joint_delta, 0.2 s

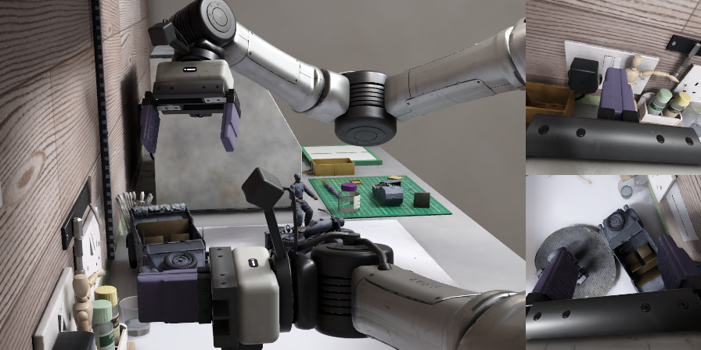R joints 56 43 -36 93 91 -89 144, 580 -240 202, 14 61 -78, 96 -26 -4, 94. L joints 67 34 -95 107 -27 -77 -78, 614 113 131, 100 0 0, 0 -100 2, 0. Torso joints 404. Camera 577 713 380, -9 -97 -23, -99 10 -1

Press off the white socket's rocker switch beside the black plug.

L511505508468510539507501
